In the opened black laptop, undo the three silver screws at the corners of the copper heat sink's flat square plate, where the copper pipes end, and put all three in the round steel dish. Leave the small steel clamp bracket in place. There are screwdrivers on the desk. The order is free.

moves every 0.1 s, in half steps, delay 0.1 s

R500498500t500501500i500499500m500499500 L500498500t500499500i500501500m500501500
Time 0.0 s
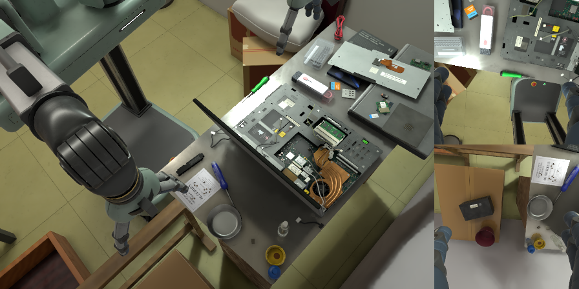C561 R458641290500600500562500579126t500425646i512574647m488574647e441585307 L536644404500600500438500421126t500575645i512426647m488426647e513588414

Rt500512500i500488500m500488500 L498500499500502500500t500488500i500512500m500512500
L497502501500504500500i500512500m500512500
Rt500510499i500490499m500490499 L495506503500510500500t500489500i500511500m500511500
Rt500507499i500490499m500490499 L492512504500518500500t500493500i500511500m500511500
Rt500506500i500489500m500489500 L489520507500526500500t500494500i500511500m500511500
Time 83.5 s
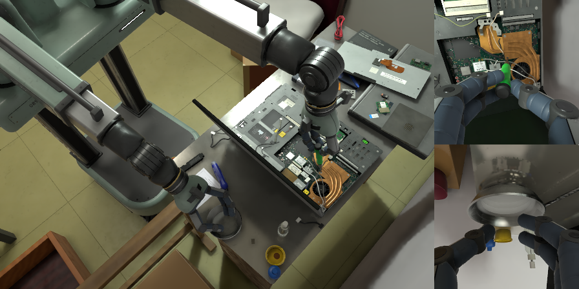C561 R486698304561571465549501587026t500478646i512521646m488521647e429646339 L545674338515598488554482418006t500511645i512489646m488487646e517613362

Lt500490496i500508497m500509497
hold
L499496502
L499492502
L497488501
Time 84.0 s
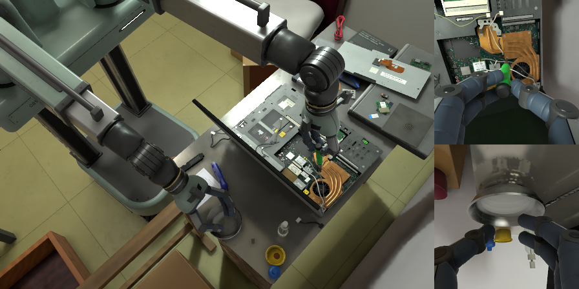C561 R486698303561571465549501587026t500478646i512521646m488521647e429646339 L545674338515598488554482418007t500512646i512489646m488487646e517613362

L498484499
L494482498
L494480498
hold
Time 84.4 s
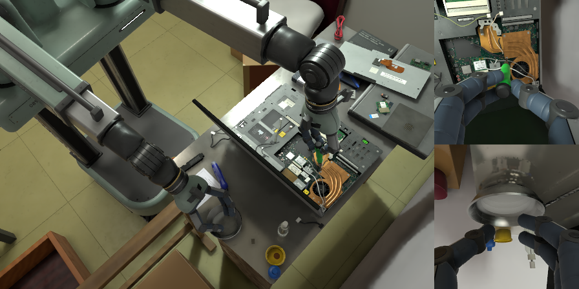C561 R486698304561571465549501587026t500478646i512521646m488521647e429646339 L545671338515598488554482418007t500512646i512489646m488487646e517611362

hold
hold
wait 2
R500500500t500501500m500499500 L497490501
Rt500504499i500497499m500496499 L497478501
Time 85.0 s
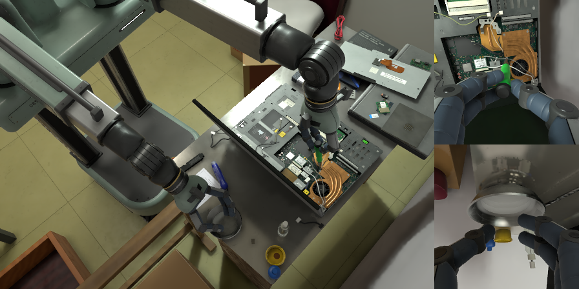C561 R486698303561571465549501587026t500478646i512521646m488521647e429646339 L544670338515598488554482418007t500512646i512489646m488487646e517610362

R500504500t500503500i500497500m500497500 L497454501501504498500
R500506500t500504499i500497499m500496499 L498428499501506498500
R500508500t500500501i500499500m500499500 L494402498501512496500
R500506500t500504499i500498500m500497499 L489382496502518494500
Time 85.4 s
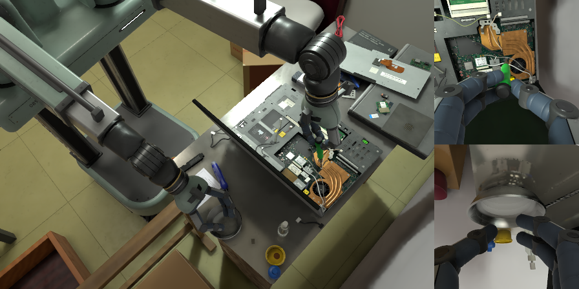C561 R486698303561571465549501587019t500482645i512518646m488518646e430647339 L544663338515598487552481416007t500512646i512489646m488487646e516602362

R500504500t500499501i500500501m500500501 L481370494502522494500
R497502501t500499500 L471368491504524495500
L463370486504524495500
L452372480502524494500
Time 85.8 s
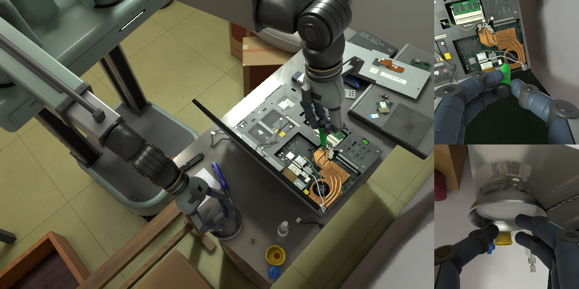C561 R486700303561571465549501587020t500481645i512518647m488518647e430647339 L540639337517598487539481410007t500512646i512489646m488487646e512584361

R500500500 L440376477501524496500
L431380472501526496500
L426386470501526498500
R500498500 L419392465500526500500
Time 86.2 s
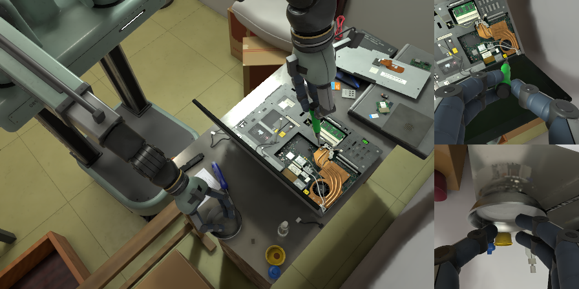C561 R486700303561571465549501587020t500481645i512518647m488518647e430648339 L531622333517597485527481406007t500512646i512489646m488487646e503567358

L413402464499528502500
L409416458501530503500
L404440452501534503500
L399468448501536504500
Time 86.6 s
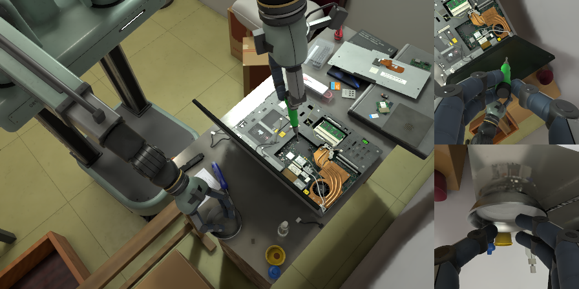C561 R486700303561571465549501587020t500481645i512518647m488518647e430647339 L517606326514598483511481402007t500512646i512489646m488487646e492555354

L398504446503536505500
L401536447504534506500
L411568450507532504500
L420590453507530504500
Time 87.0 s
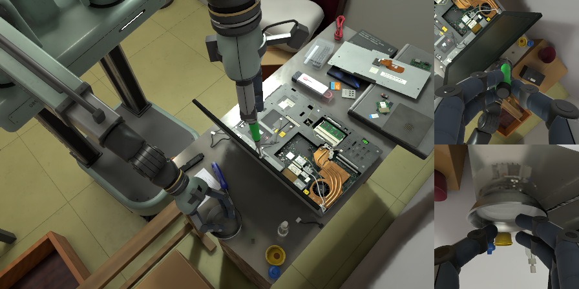C561 R486700303561571465549501587020t500481645i512518647m488518647e430647339 L500607318508598483492483402007t500512646i512489646m488487646e481558346

L431606459510528503500
L443614463510526503500
L454620468512524502500
L465624472512524502500
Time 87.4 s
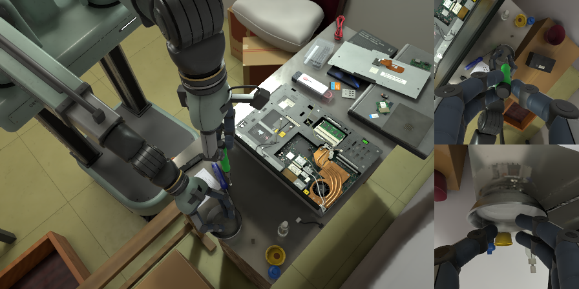C561 R486700303561571465549501587020t500481645i512518647m488518647e430647339 L489625311504599487476488404007t500512646i512489646m488487646e474573339

L474626477514524502500t500488495i500509496
L483628482514524502500
L492624485512520502500
L497618489510516501500
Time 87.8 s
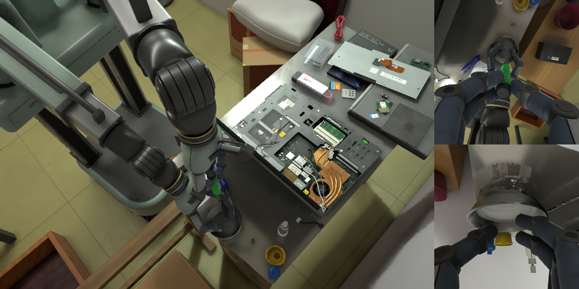C561 R486700303561571465549501587020t500481645i512518647m488518647e430647339 L485646307502600494464495407006t500512646i512489646m488487646e472591331

L501606492506510500500
L500596494
L502580494
L501564496t500489496i500508497m500509497
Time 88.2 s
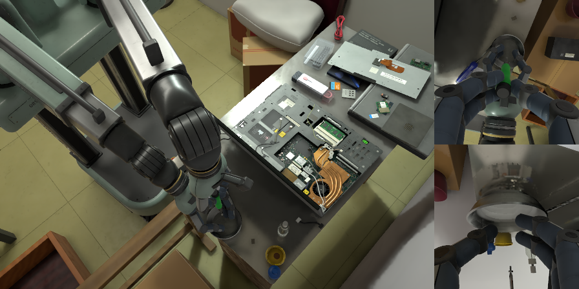C561 R486700303561571465549501587020t500481645i512518647m488518647e430647339 L485664305501600498458499409006t500512646i512489646m488487646e473605329

L503544497
L503528499
L500514500
L500504500
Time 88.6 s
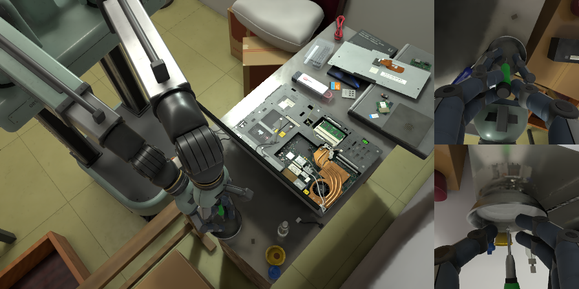C561 R486700303561571465549501587020t500481645i512518647m488518647e430647339 L485671305501600498458499409007t500512646i512489646m488487646e473611328

hold
hold
hold
hold
